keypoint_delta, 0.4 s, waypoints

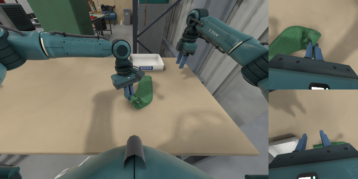R 260 257 488, -1 100 0, -3 0 -100, 44. L -19 321 297, 14 98 -15, -86 4 -51, 8. Base. Head 0 43. Camera 376, 0 68 73, 100 0 0

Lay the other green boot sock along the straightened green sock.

R500500500 L517478560532487466515492472 B500500500 E499500
